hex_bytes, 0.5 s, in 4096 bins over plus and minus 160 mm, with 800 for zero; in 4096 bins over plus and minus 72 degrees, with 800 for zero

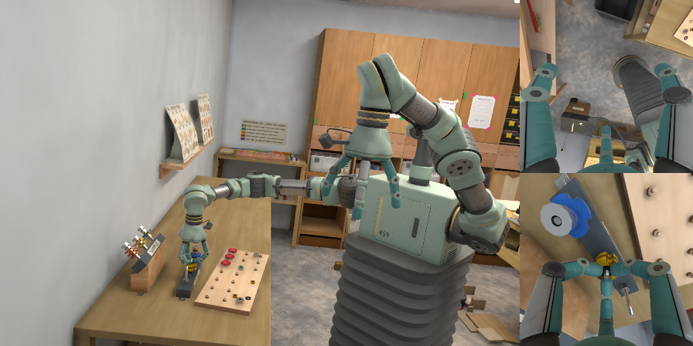R -178 640 1319, 0 100 0, 48 0 -88, 13, tips 0 -14 132, 13 7 132, -12 7 132. L 220 207 769, 0 100 0, -70 0 72, 142, tips 0 82 147, 71 -41 147, -71 -41 147. Base. Camera 711, 2 22 98, 99 -10 0

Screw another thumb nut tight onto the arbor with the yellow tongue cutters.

800800800800800800CA08007A280084982F8007AB82F800800800800800800800000800800800800800800800800800800800800
